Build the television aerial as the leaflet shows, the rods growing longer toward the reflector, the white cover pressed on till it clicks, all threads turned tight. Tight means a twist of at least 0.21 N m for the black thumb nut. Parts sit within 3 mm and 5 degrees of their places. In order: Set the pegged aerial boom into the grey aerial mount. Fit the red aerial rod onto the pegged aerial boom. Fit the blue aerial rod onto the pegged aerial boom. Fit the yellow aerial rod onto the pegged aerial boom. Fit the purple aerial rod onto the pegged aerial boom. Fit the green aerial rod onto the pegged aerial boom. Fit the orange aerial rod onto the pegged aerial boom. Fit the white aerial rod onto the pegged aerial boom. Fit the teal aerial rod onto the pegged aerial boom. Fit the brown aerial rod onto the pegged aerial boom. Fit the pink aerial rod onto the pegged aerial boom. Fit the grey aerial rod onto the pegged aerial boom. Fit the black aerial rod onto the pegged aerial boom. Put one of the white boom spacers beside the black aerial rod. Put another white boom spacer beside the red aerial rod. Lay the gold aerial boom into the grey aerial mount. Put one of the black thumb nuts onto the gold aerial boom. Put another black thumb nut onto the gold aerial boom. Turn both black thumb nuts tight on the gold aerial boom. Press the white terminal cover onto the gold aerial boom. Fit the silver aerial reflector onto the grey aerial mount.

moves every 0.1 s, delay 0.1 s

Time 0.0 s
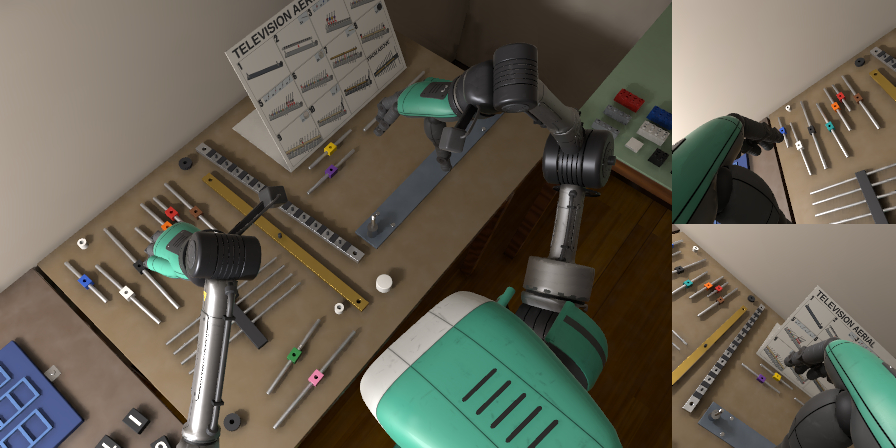C561 R531669378501600500420500560096t515488623i521606624m504606625r487607622l472604602e600686384 L453683334500600501580501439096t515512623i521394624m504394625r487393622l472396602e466682247

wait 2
R499500499500500501500
R496500498499499502500
R493501498498499503500
R490502497497498504500
R488502495496498506500
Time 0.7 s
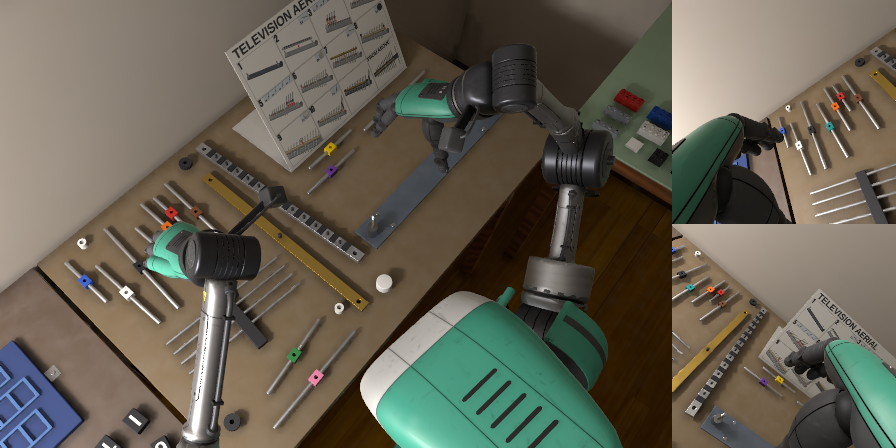C561 R530669377499600500419499559096t515488623i521606624m504606625r487607622l472604602e600687384 L453683334500600501580501439096t515512623i521394624m504394625r487393622l472396602e466682247

R486502494495497508500e504504502
R484502493494497509500e505504502 L501499499
R482501491492496510500e504505502
R479501489491496511500e503506503
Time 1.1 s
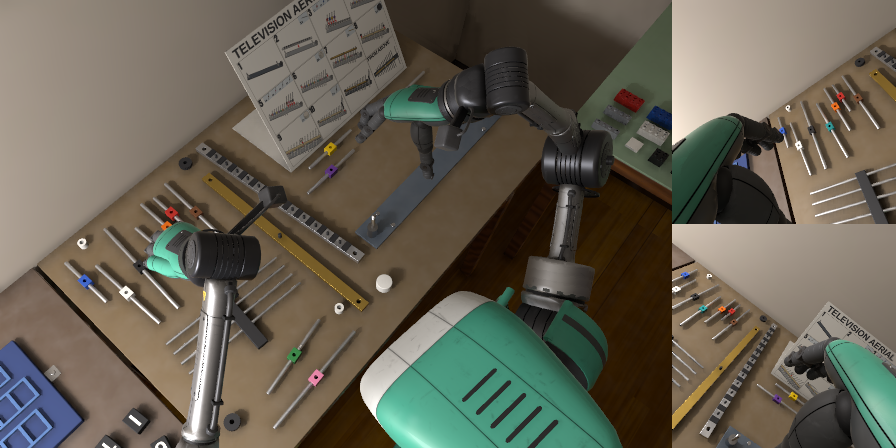C561 R523670375489599492418495556096t515488623i521606624m504606625r487607622l472604602e601688385 L453683334500600501580501439096t515512623i521394624m504394625r487393622l472396602e466682247

R478501487489496512500e503508504
R478499485488496513500e504508504
R478498483486496514500e504510504
R478496482483495515500e505510504
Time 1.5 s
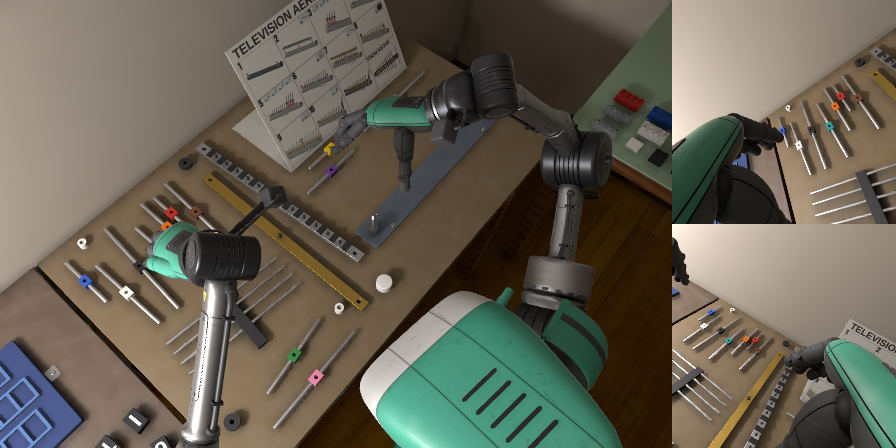C561 R515671370476595480416490553096t515488623i521606624m504606625r487607622l472604602e602691386 L453683334500600501580501439096t515512623i521394624m504394625r487393622l472396602e466682247

R478494481481495516500e505512505
R479491481479496516500e506510504
R482489480477496516500e507512504
R484485481474496517500e507513504
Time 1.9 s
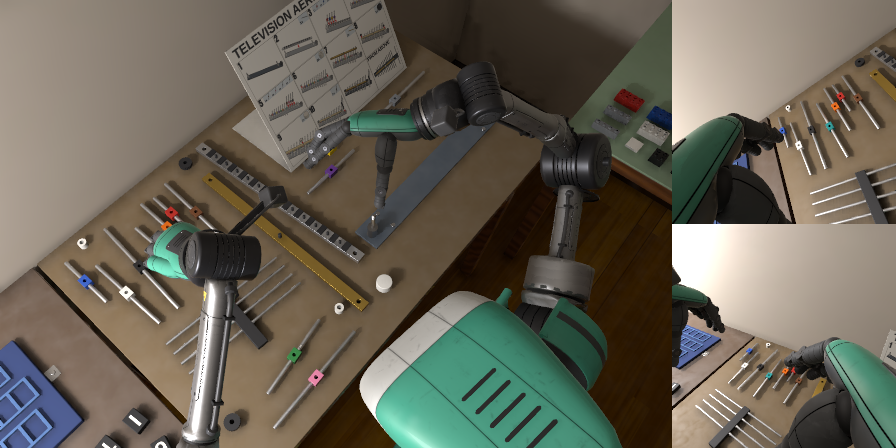C561 R504668360458578453415485550096t515488623i521606624m504606625r487607622l472604602e604695388 L453683334500600501580501439096t515512623i521394624m504394625r487393622l472396602e466682247

R486482483472496517500e507513504
R489479486470496517500e508512503
R493475490467496517500e509514503
R496474496465496517500e509515503 L500500500
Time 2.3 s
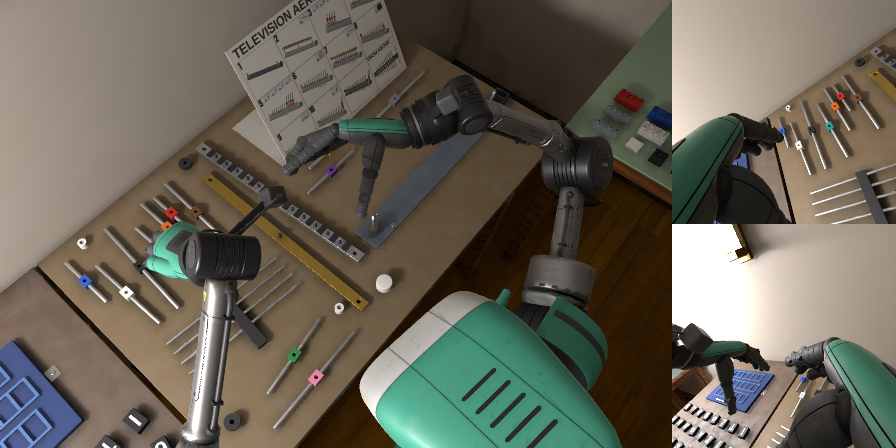C561 R497660352448545427416484551096t515488623i521606624m504606625r487607622l472604602e606700389 L453683334500600501580501439096t515512623i521394624m504394625r487393622l472396602e466682247

R499473503463497517500
R503472510461498517500
R507473518459498516500
R510476527458498516500
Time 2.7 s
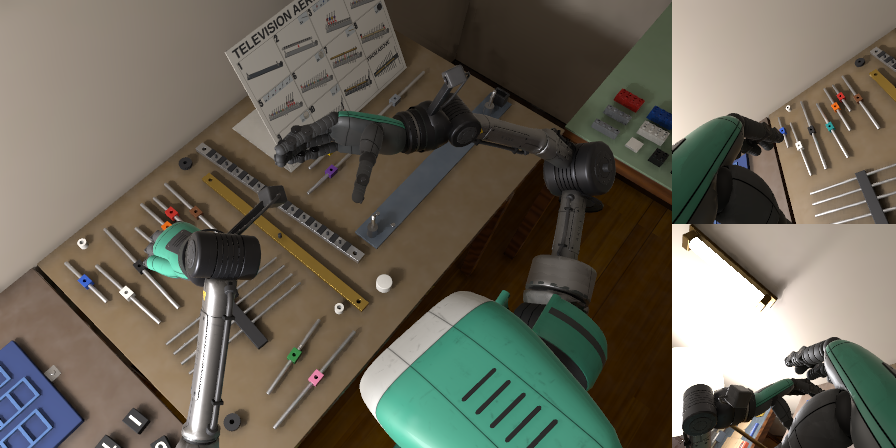C561 R497647352447491416416492554096t515488623i521606624m504606625r487607622l472604602e610706391 L453683334500600501580501439096t515512623i521394624m504394625r487393622l472396602e466682247

R513479535458499517500
R516481540458499518500e510510499
R520480540459500519500e506508500
R522479537460501519500e500505501
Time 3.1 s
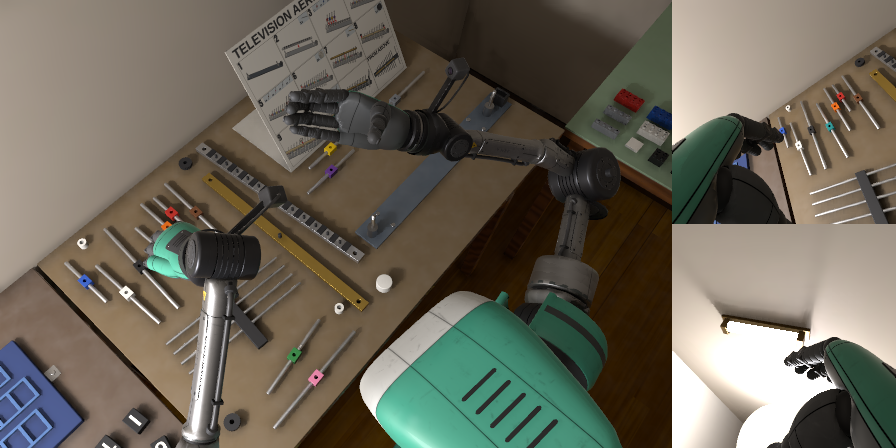C561 R501637364455441432416502554096t515488623i521606624m504606625r487607622l472604602e614711391 L453683334500600501580501439096t515512623i521394624m504394625r487393622l472396602e466682247

R522479531462504517500e495498501
R518484527463506513500e489494502
R512494523465508507500e487493503
R506507521466509500500e485493503
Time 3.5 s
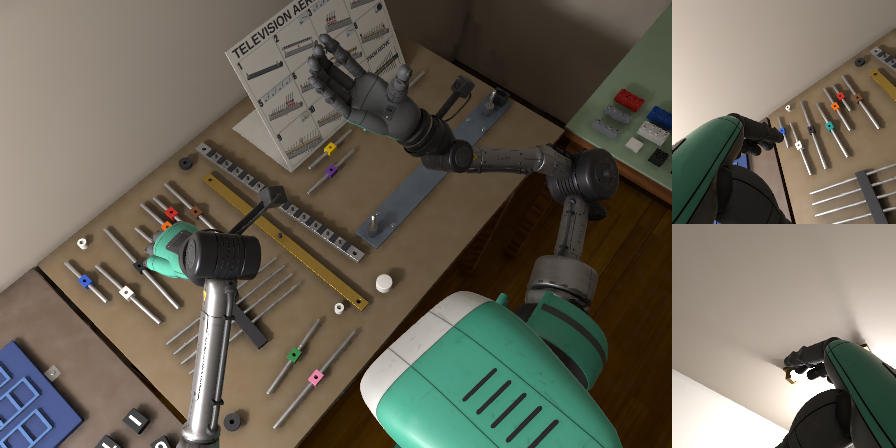C561 R510627380474407476415511552096t515488623i521606624m504606625r487607622l472604602e613711391 L453683334500600501580501439096t515512623i521394624m504394625r487393622l472396602e466682247

R500520517467510493500e484492503
R496532511468509486500e484493503
R496543505470509480500e484491501
R499552500471508475500e485493501
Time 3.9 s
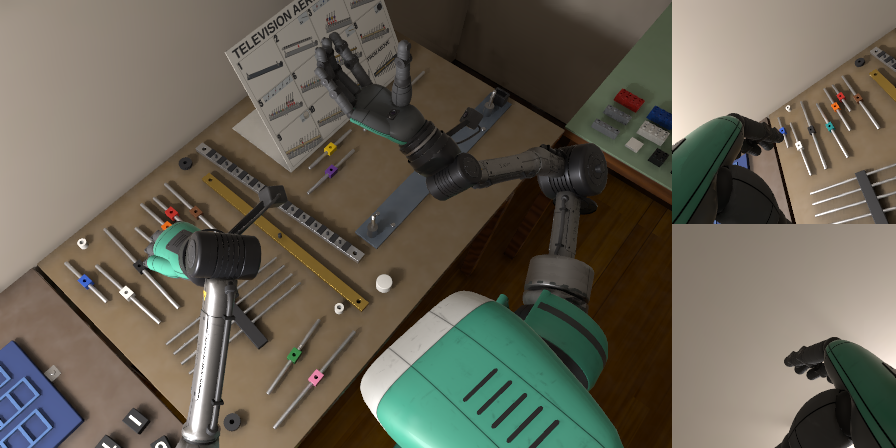C561 R511634391469410530425543550096t515488623i521606624m504606625r487607622l472604602e607709392 L453683334500600501580501439096t515512623i521394624m504394625r487393622l472396602e466682247

R506556500470509473500e486493501
R518559504468511474500e491494500
R532558511464515479500e496497500
R540557515456519488500e500499500
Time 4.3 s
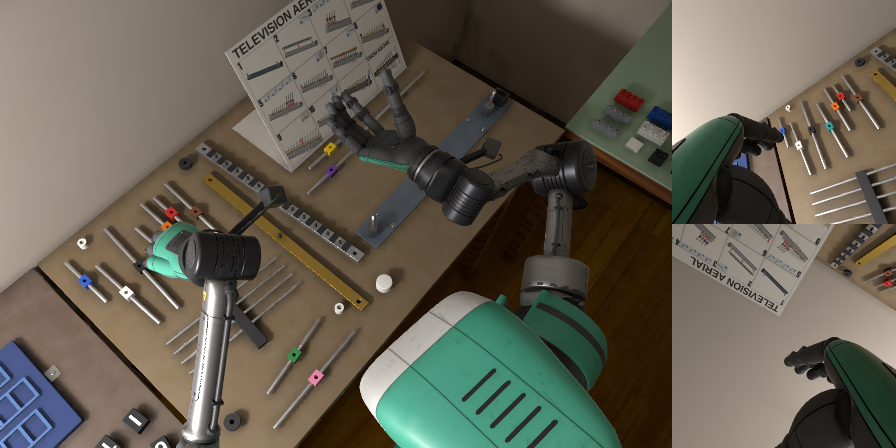C561 R512658393448446566454583531096t515488623i521606624m504606625r487607622l472604602e603706392 L453683334500600501580501439096t515512623i521394624m504394625r487393622l472396602e466682247

R532553511453520499500e500500500
R515544504455518509500e499502501
R498537498459515515500e497503501
R489531493462513517500e497505502
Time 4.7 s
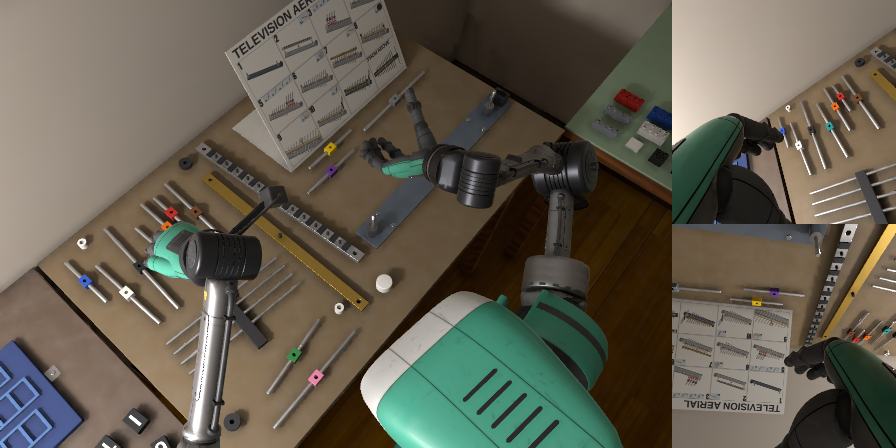C561 R525682398464500593461591486096t515488623i521606624m504606625r487607622l472604602e603707392 L453684334500600501580501439096t515512623i521394624m504394625r487393622l472396602e466682247

R486528489464513517500e497503501
R485525487465514515500e497504502
R485522486466514513500e498505502
R486520484467514512500e498504501
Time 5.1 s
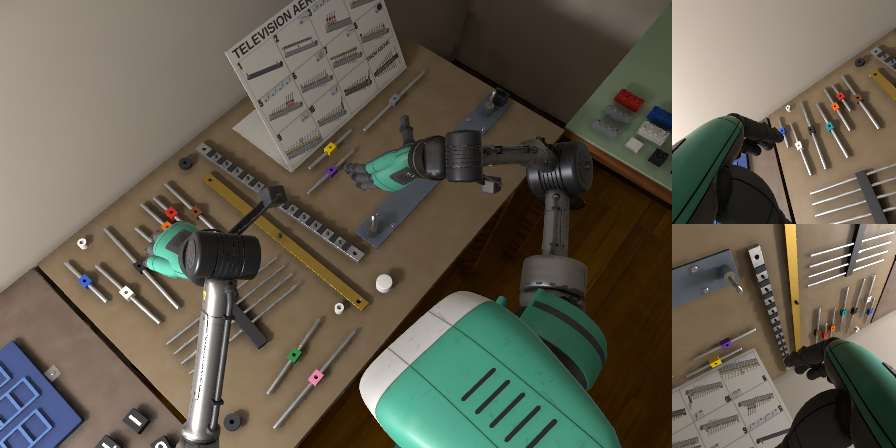C561 R520695394477542588438563454096t515488623i521606624m504606625r487607622l472604602e602708393 L453683334500600501580501439096t515512623i521394624m504394625r487393622l472396602e466682247

R487517484468515510500e499504501
R488513483469515508500
R490511483471514506500
R491508483472513505500
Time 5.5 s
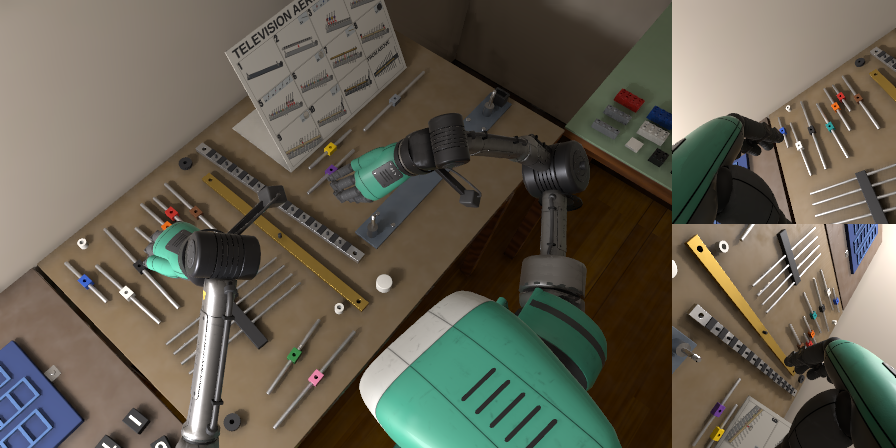C561 R515704387485575565421530447096t515488623i521606624m504606625r487607622l472604602e601710394 L453683334500600501580501439096t515512623i521394624m504394625r487393622l472396602e466682247

R491506485474513504500
R491504486476513503500
R493503487478512502500e500501499
R494501488480510502500e502501500
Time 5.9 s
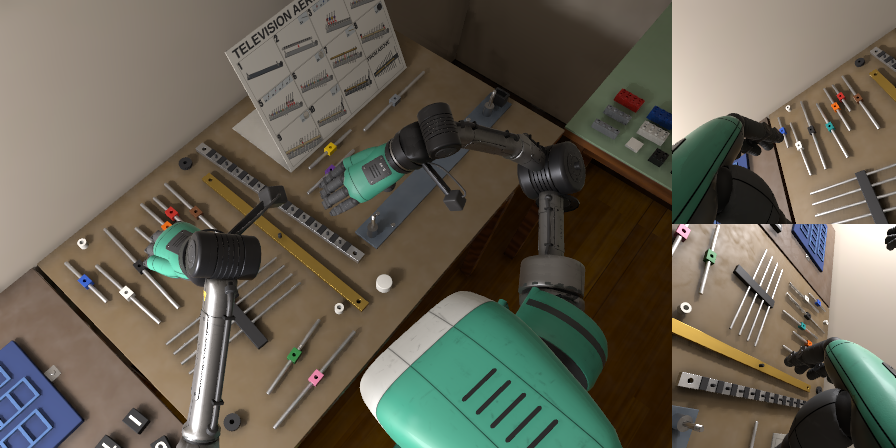C561 R511707379490593535411507455096t515488623i521606624m504606625r487607622l472604602e600712394 L453683334500600501580501439096t515512623i521394624m504394625r487393622l472396602e466682247

R495500490482509501500e502501499
R495500492485508500500
R495499493487507500500
R496499494489505500500
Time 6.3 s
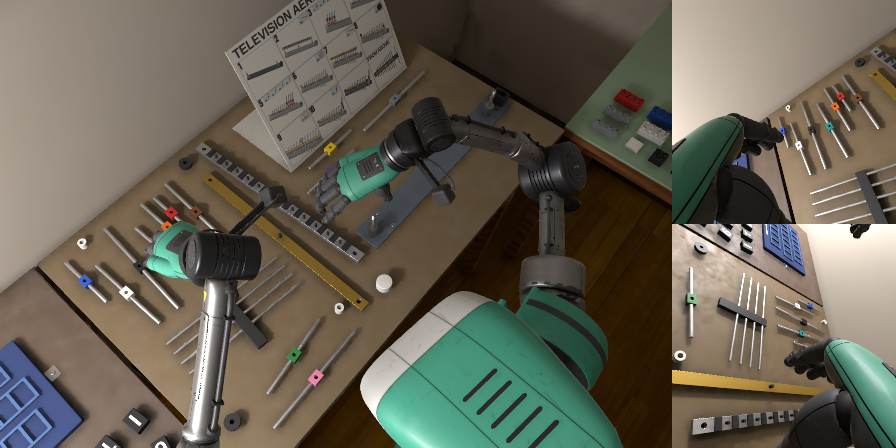C561 R509708374492599511406496467096t515488623i521606624m504606625r487607622l472604602e600712394 L453683334500600501580501439096t515512623i521394624m504394625r487393622l472396602e466682247

R498499495491504500500
R499499497494503500500
R500499498497502500500
R500499499
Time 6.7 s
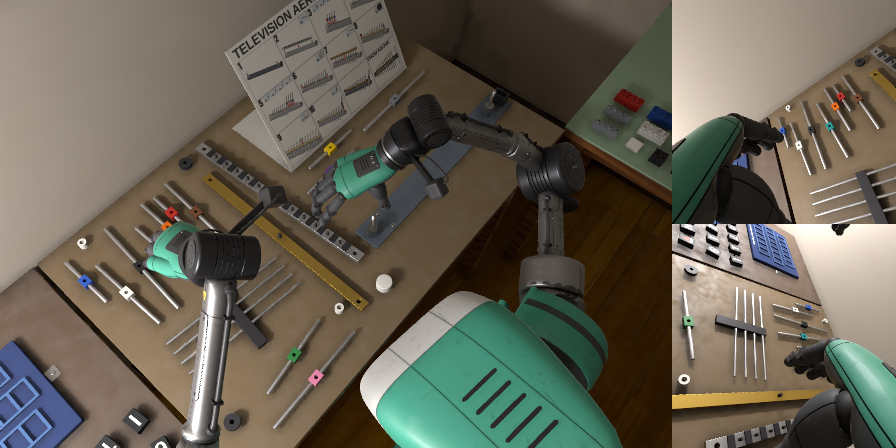C561 R508708372492600499404492474096t515488623i521606624m504606625r487607622l472604602e600713394 L453683334500600501580501439096t515512623i521394624m504394625r487393622l472396602e466682247

hold
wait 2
Li501500500r500508501l500501501
Li502500500m501500500r500538496l502520507
Li502500500m502500500r502563471l505552498
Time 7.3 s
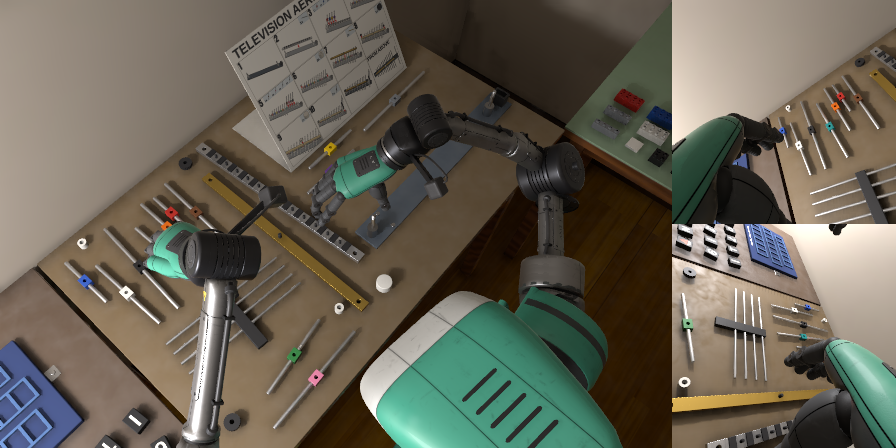C561 R508708372492600498404492475096t515488623i521606624m504606625r487607622l472604602e600713394 L453683334500600501580501439096t515512623i521394624m504394625r487393622l472396602e466682247

Lr502554450l507562471
Lr502527451l505541452
Lr501505473l502514464
Ll500501485
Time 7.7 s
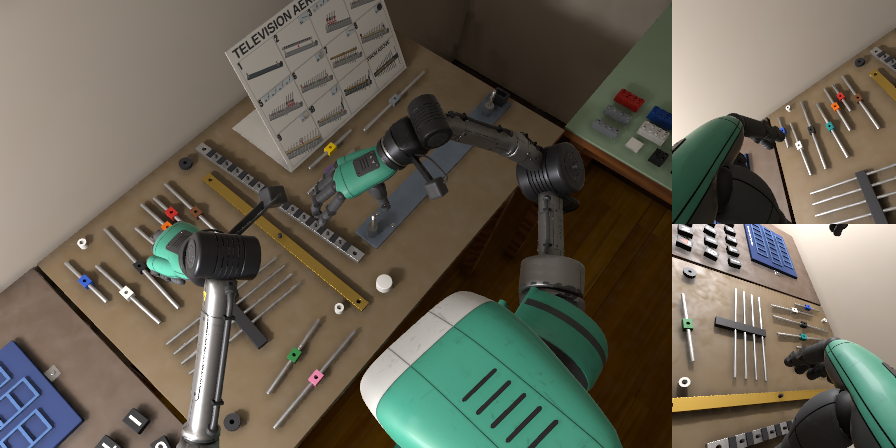C561 R508708372492600498404492475096t515488623i521606624m504606625r487607622l472604602e600713394 L453683334500600501580501439096t515512623i523394624m506394625r490460576l479461578e466682247

Lr500499497l501500498
Ll501500498
Ri501500500r500492501l500498501 Ll501500498
Ri502500500m501500500r500462496l502480507
Ri502500500m502500500r502437471l505449498 Ll500500498
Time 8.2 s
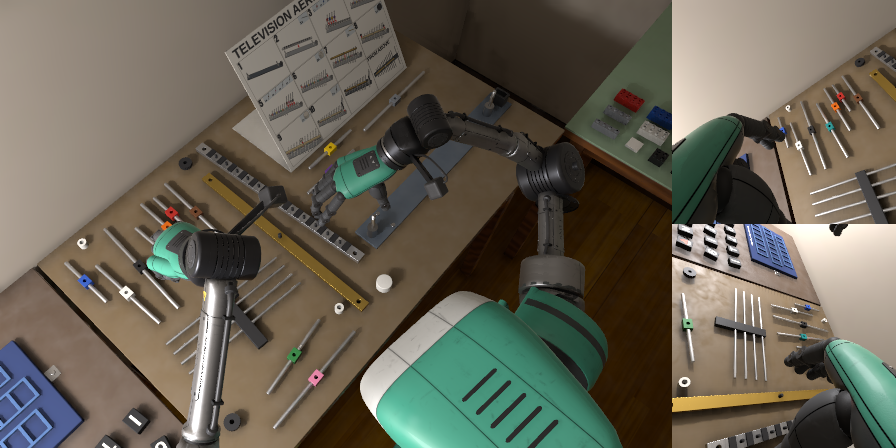C561 R508708372492600498404492475096t515488623i521606624m504606625r487607622l472604602e600713394 L453683334500600501580501439096t515512623i523394624m506394625r490460566l479462563e466682247

Rr502446450l507438471
Rr502474451l505459452
Rr501496473l502485463 Ll500499499
hold
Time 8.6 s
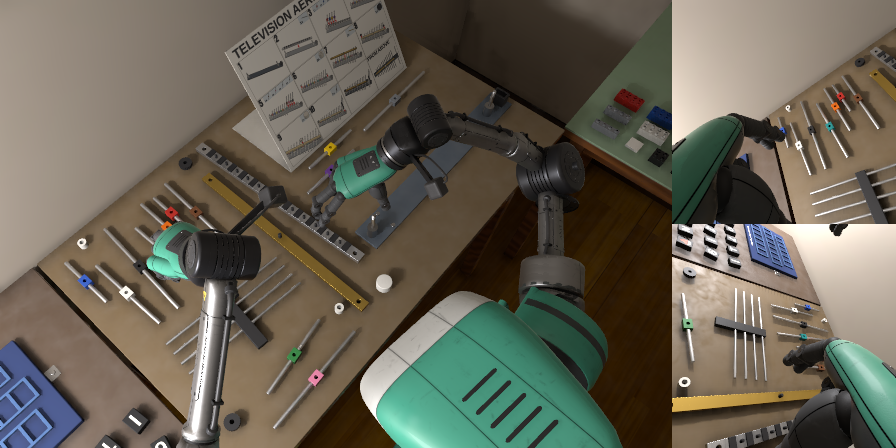C561 R508708372492600498404492475096t515488623i523606624m506606625r489541584l478543589e600713394 L453683334500600501580501439096t515512623i523394624m506394625r490460566l479462561e466682247

Rr500500498l501500498
Rr500500498l501500498 L498503496t500495501i501509501m500506500
L494509491t500489501i501514501m500511500
Rr500500499 L488517483500503500500t500489501i500514500m500512500
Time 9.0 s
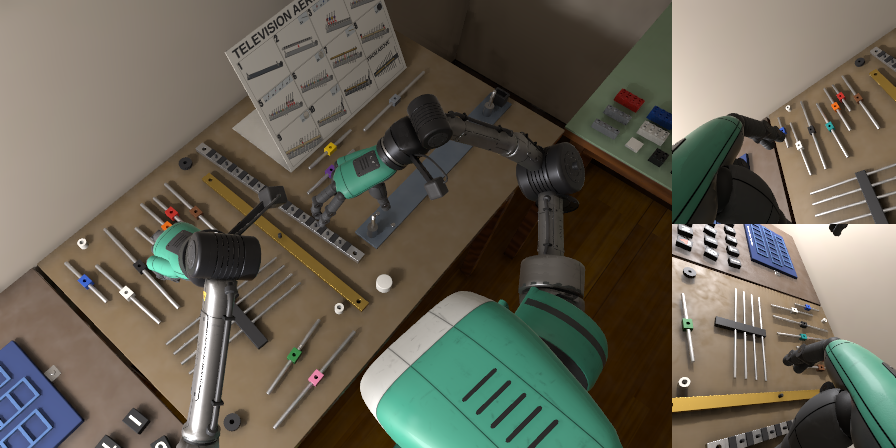C561 R508708372492600498404492475096t515488623i523606624m506606625r490540567l479538563e600713394 L452684333500600501580501439096t515511623i523397625m506395625r490460566l478461560e465682247

Rl500501499 L482525476500508500500t500488500i500511500m500512500
L478531469501516501500t500488500i500512500m500512500
Rl500501499 L475536465502525501500t500487500i500513500m500512500
L474537463502532501500t500487500i500512500m500512500e486542446
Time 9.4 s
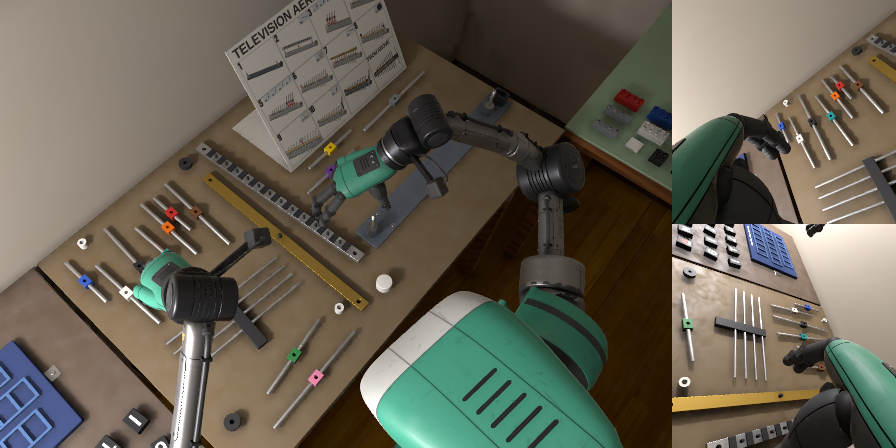C561 R508708372492600498404492475096t515488623i523606624m506606625r490540566l479539561e600713394 L446693325499600501572502431068t515496624i524415625m506411625r490460566l478461560e459690235

Rl500500499 L474536464502534501500t500489500i500512500m500512500e493540450
L474536465503534501500t500490500i500505500m500512500e498537456
L474537464503533501500t500491500i500505500m500505500e502534461
L474535464503529500500t500497500m500505500
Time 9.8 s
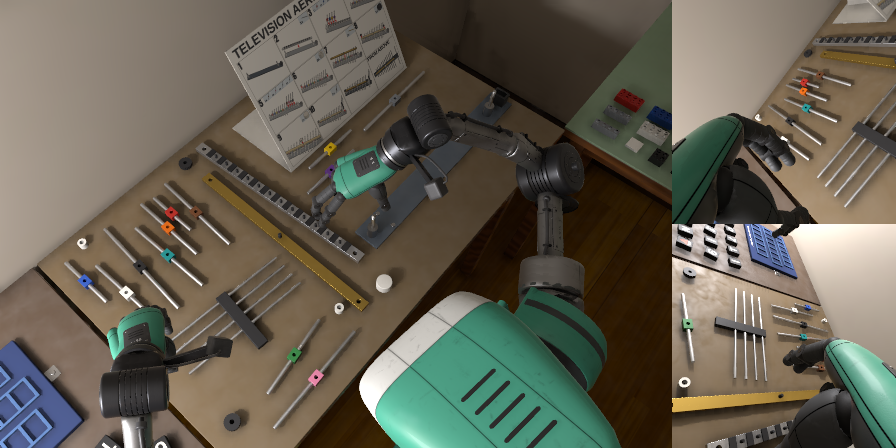C561 R508708371492600498404492475096t515488623i523606624m506606625r490540566l478539560e599713395 L435708310498600505535506406039t515481624i524429625m506426625r490460566l478461560e455707215

L477533468502522500500t500497500
L481526475501513500500t500498499i500502499m500503499
L486519482t501490498i499505499m500505498r500500498l501500498
L492511488500501500500t500499500i500501500m500501500r501500500l501500500
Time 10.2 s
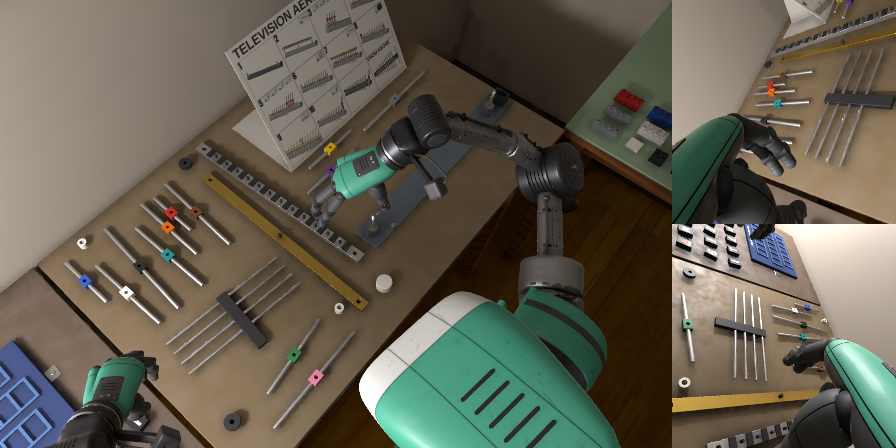C561 R508708371492600498404492475096t515488623i523606624m506606625r490540566l478539560e599713395 L426722298499600509504509400030t515476624i524432625m506431625r490460566l478461560e457716204

Lt500495499i500502500m500503500r500500499l500500499
Lt499504501i500497501m500497501r500500501l500500501
R500500500
hold
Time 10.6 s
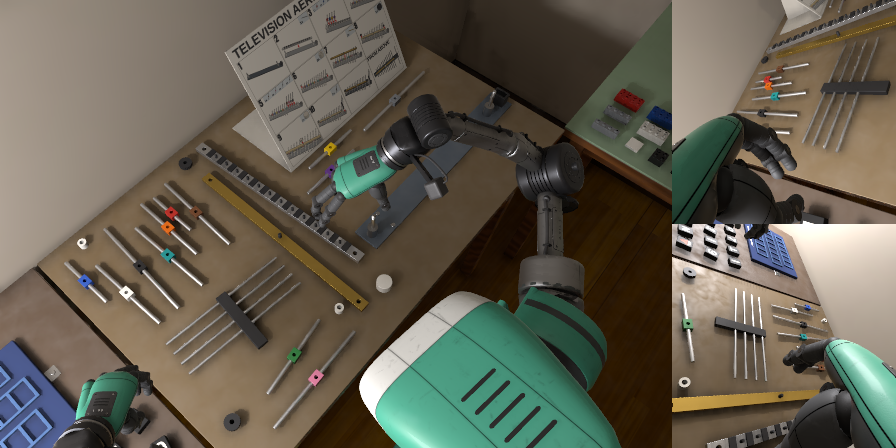C561 R508708371492600498404492475096t515488623i523606624m506606625r490540566l478539560e599713395 L424724294499600509503509400023t515472623i524434625m506434625r490460565l478461559e458718202

hold
B503495496
B509485489
B515473480
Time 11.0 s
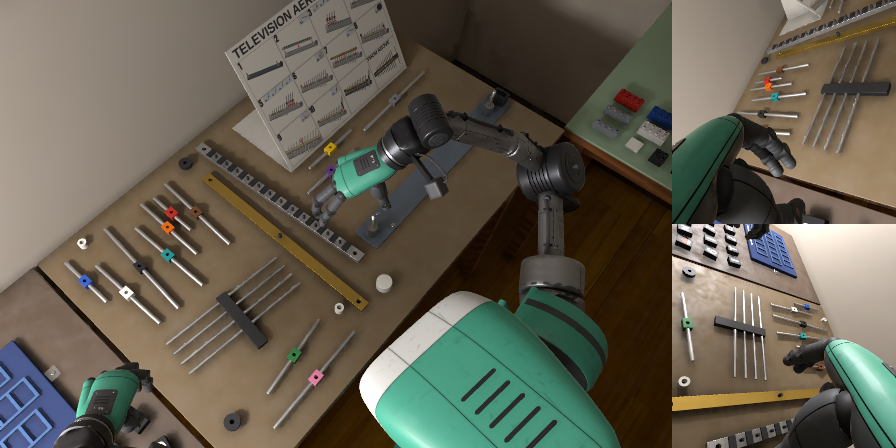C561 R508708372492600498404492475096t515488623i523606624m506606625r490540566l478539560e600713395 L424724295499600509502509400029t515475624i523432626m506431625r490460566l479461560e458718203

B521463472
L501500504 B525454465
B529447460
B531442457
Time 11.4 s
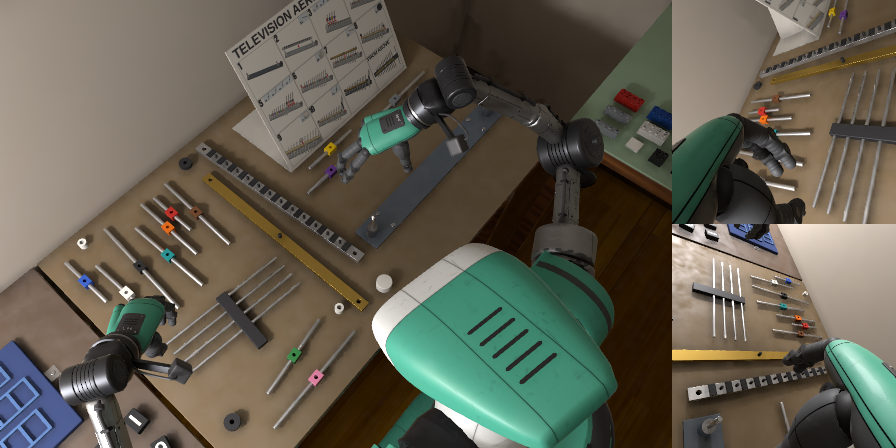C561 R521708397492600499402492483096t515488623i523606624m506606625r490540566l478539560e612713409 L430725328500600509494509401029t515475624i523432626m506431625r490460566l479461560e456718228

B533440455
B533439454
B532441455
B529445459
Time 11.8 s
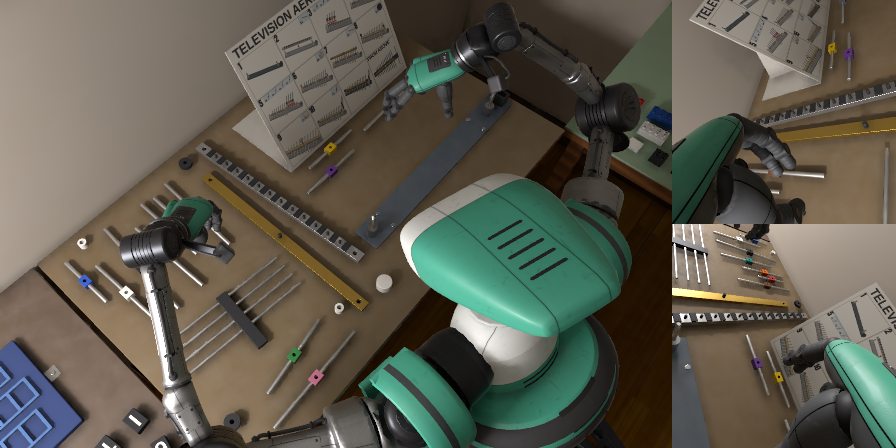C561 R544708431492600499400492496096t515488623i523606624m506606625r490540566l478539560e635713431 L445725374501600509481509402029t515475624i523432626m506431625r490460566l479461560e458718271

B526452464
B522461470
B517471478
B510482486
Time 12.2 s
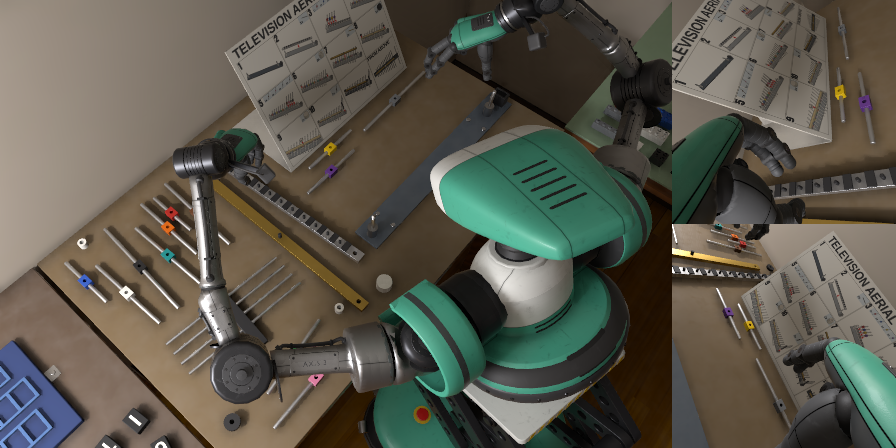C561 R563708453492600500400492505096t515488623i523606624m506606625r490540566l478539560e656713447 L459724405501600508473508404029t515475624i523432626m506431625r490459566l479461560e463718306

hold
hold
hold
hold
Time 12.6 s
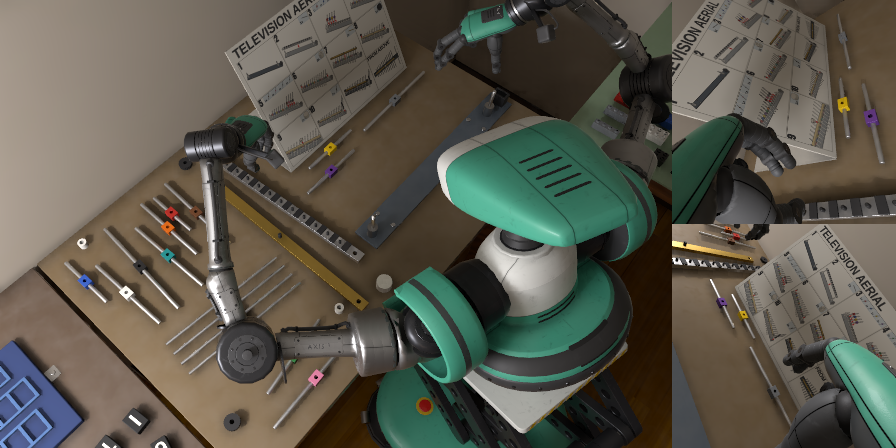C561 R568707458492600500401492507096t515488623i523606624m506606625r490540566l478539560e662713450 L463724412502600509470509405029t515475624i523432626m506431625r490459566l479461560e465718314

hold
hold
hold
R493502496t500501500i501497501m500499500 L498501500
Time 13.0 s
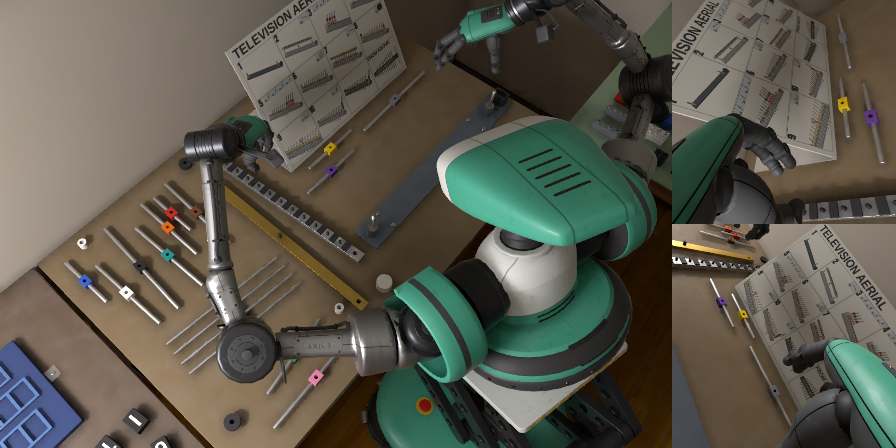C561 R568708458492600500401492507096t515488623i523606624m506606625r490540566l478539560e662713450 L463725413502600508470509405029t515475624i523432626m506431625r490459566l479461560e465718314

R485505492t500506501i501490501m500493500 L497503502
R475510488500499500500t500512501i500485501m500488500 L496505504
R468512484500497500500t500514501i500488500m500488500 L495506504
R461515480500490500500t500511501i500489500m500488500 L493507504500501500500
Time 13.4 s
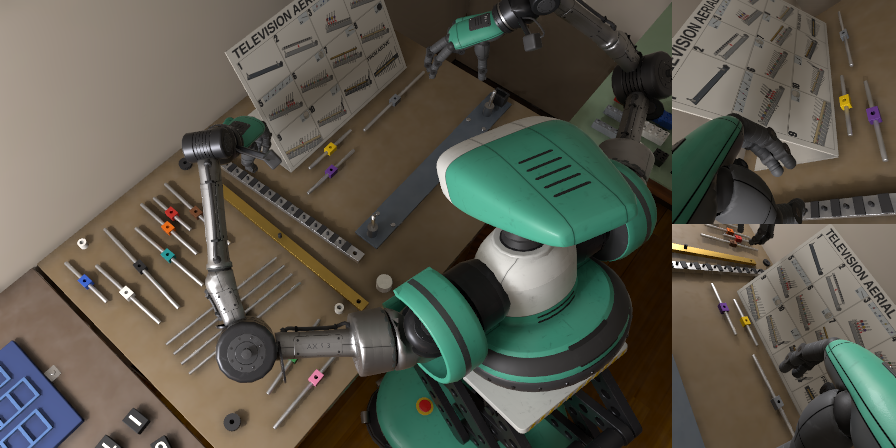C561 R560710454492600500401492506084t515496624i524593626m506597625r490540566l478539560e658713451 L462726413502600509470509405029t515475624i523432626m506431625r490459566l479461560e465718314

R455516477500481500500t500508500i500489500m500488500e463499512 L492508505500502500500
R453517477500474500500t500506500i500488500m500488500e455501512 L491509507500503500500
R453517477500471500500t500508500i500489500m500488500e452503510 L490511508499505500500
R454517477500469500500t500510500i500488500m500488500 L489512508499507500500
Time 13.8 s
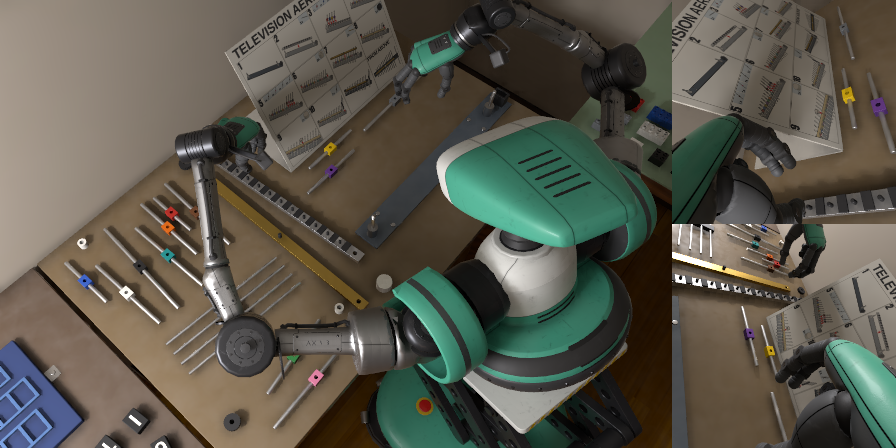C561 R542717445494600499403493479058t515507625i524579626m506582625r490540566l478539560e644713456 L458729416502600508467508406029t515475624i523432626m506431625r490459566l479461560e465719316

R456516476500469500500t500510500i500495500m500488500 L488512509499508501500
R457517473500469500500t500510500i500495500m500495500 L488513510499509501500
R459518470500470500500t500506500i500499500 L487514510499510501500
R463519464500473500500t500506499i499494499m500496499r500500499l501500499e449506491 L487515510499510501500
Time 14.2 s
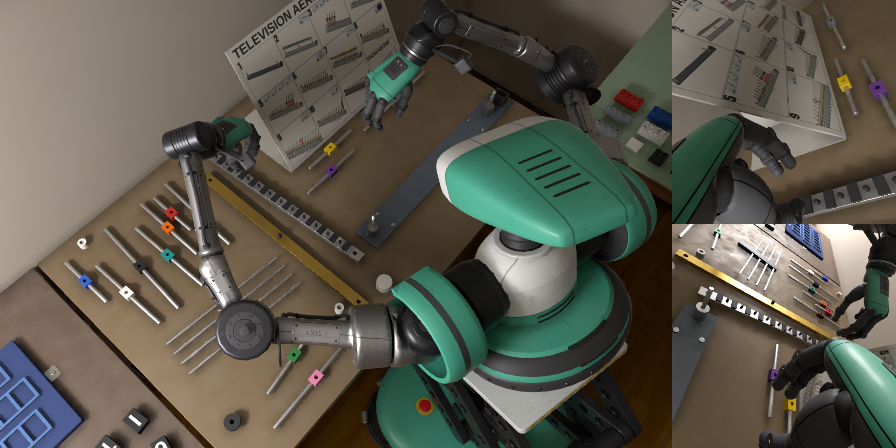C561 R524724435496600497421494439036t515519625i524570626m506571625r490540566l478539560e621715458 L454735420502600506456506410029t515475624i523432626m506431625r490459566l479461560e464720323

R468519460500478500500t500501500i500499500m500498500r500500501l501500500e457504489 L487514510499509501500
R472518456500487501500t500503500i500498500r500500501e465504489 L488512509500509501500
R474518454500495501500t501514497i500495499m500495498r500500498l500501498e473505490 L489512508500508501500
R475518453t500502500i500501500m501500500r500500499l500501500e476503490 L490511507499506500500
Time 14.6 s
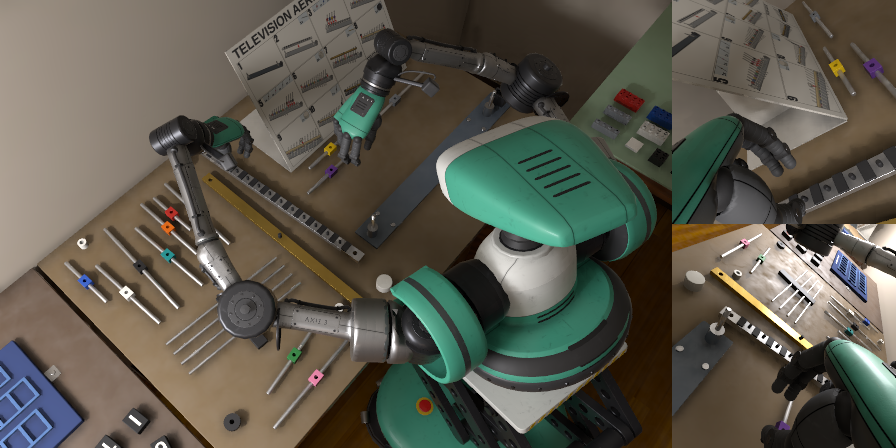C561 R511732418497600496439495421030t515523625i524568625m506569625r490540566l479539560e603718453 L448741424502600505444505417029t515475624i523432626m506431625r490459566l479461560e465721331

R476520454t500499500r500500501e476503489 L492511507499505500500
R476520455m500503501r500500501l500500501 L493509506500504501500
R476519456 L494508505
R477518462 L495507503
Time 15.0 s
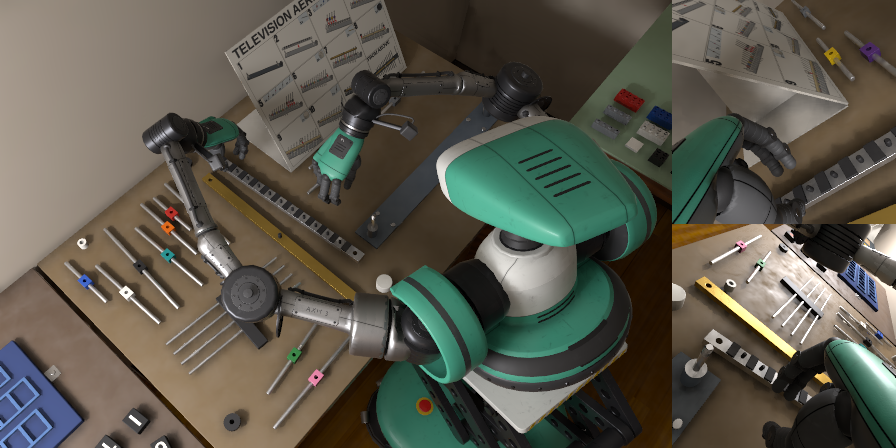C561 R503739402497600496439495421028t515525624i523568625m507569625r490540566l479540560e592719449 L445745426502600504439505421029t515475624i523432626m506431625r490459566l479461560e466721338

R480517470 L496506503
R485514479 L497505502
R489510487 L498504502
R494505494e496498497
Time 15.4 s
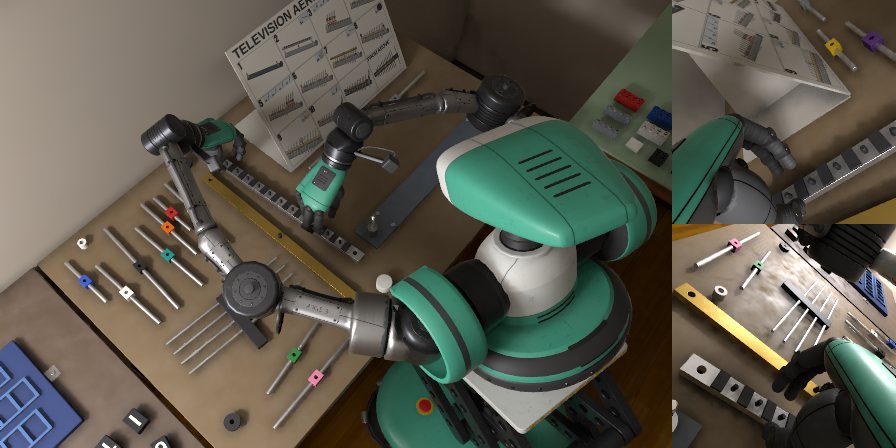C561 R494746389497600496439495421029t515525624i523569625m506569625r490540566l479540560e583721443 L443747427502600504439504421029t515475624i523432626m506431625r490459566l479461560e466722340

Re500497500
hold
hold
hold
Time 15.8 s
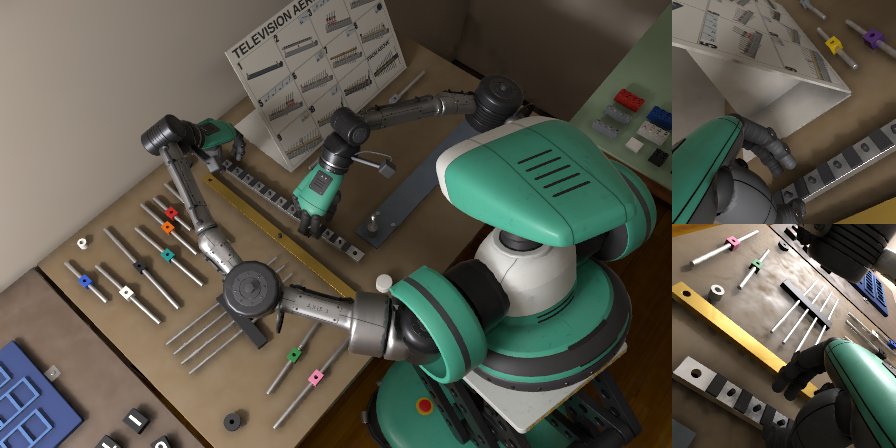C561 R493748388497600496439495421029t515525624i523569625m506569625r490540566l479540560e582721442 L443748428502600504439504421029t515475624i523432626m506431625r490459566l479461560e466722341

hold
hold
L501499500
R501499500
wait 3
R499507501 L500507501500501500500
R498514502501501501500 L500514501
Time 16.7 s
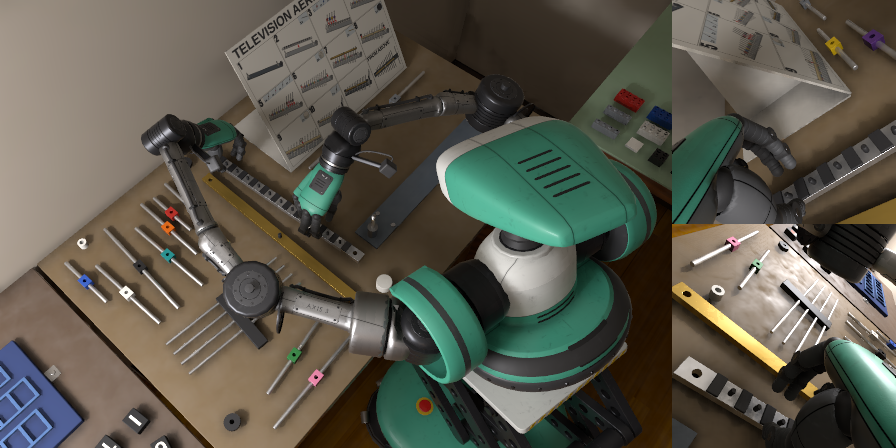C561 R493748388497600496439495421029t515525624i523569625m506569625r490540566l479540560e582721442 L443748428502600504439504421029t515475624i523432626m506431625r490459566l479461560e466722340

R499519502 L500519501
R500516501 L499515500500500499500
R501510500 L500509500
hold
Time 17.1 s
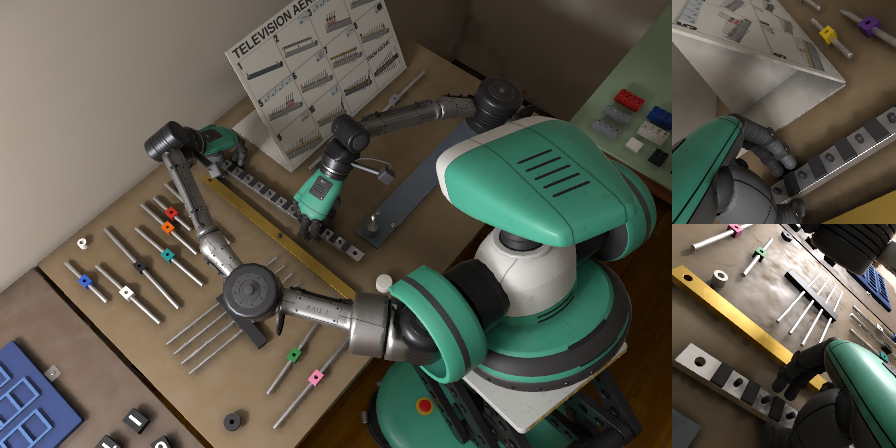C561 R492754388496600497438495421029t515525624i523569625m506569625r490540566l479540560e583724443 L443754428502600504438504421029t515475624i523432626m506431625r490459566l479461560e466725340

hold
hold
Rt500502500i500497500m500498500 Lt500497500i500504500m500502500
Rt500507500i500492500m500492500 Lt500491500i500509500m500508500
Ri500493500m500494500 Lt500493500i500504500m500506500
